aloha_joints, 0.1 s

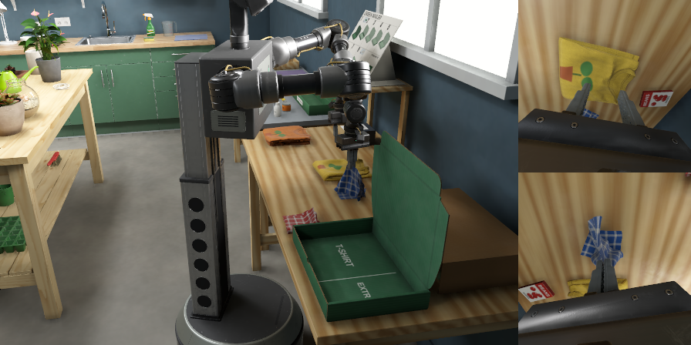R joints 96 -7 -111 93 -68 5 69, 449 32 938, 0 0 -100, -86 -51 0, 2. L joints 105 45 -126 131 -57 -12 100, 409 271 951, 9 -11 -99, 94 34 5, 51. Torso joints 794. Base. Camera 459 -1657 1658, -19 89 -41, 98 20 -2
[1.838, 0.784, -2.192, 2.293, -0.993, -0.202, 1.743, 0.46, 1.679, -0.120, -1.943, 1.628, -1.184, 0.086, 1.208, 0.02, 0.794, 0.000, 0.000, 0.000]

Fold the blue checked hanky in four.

[1.837, 0.784, -2.192, 2.293, -0.993, -0.202, 1.743, 0.46, 1.661, -0.153, -1.955, 1.646, -1.173, 0.051, 1.180, 0.00, 0.794, 0.000, 0.000, 0.000]
